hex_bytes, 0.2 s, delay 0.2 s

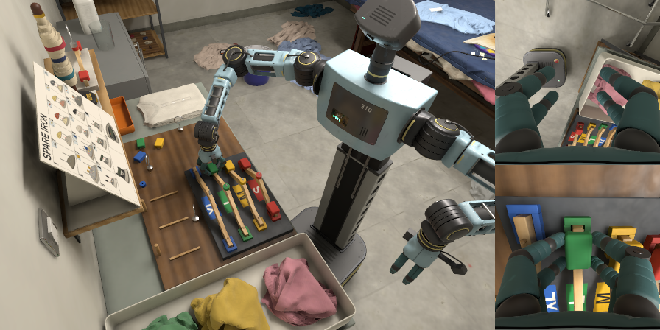R -126 1014 884, 4 100 9, 90 -7 44, 27, tips 18 -20 130, 19 23 131, -19 22 131, -19 -21 130. L 426 798 368, 0 100 0, -74 0 -67, 54, tips 18 35 131, 19 -35 131, -19 -34 131, -19 35 131. Base. Camera 1091, 1 75 66, 100 -2 0

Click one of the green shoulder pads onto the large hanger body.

7F580882F800800800E368008008008008148178008088158008008008077F88008008008008318008008008008008008008008008008008008007FF7FE
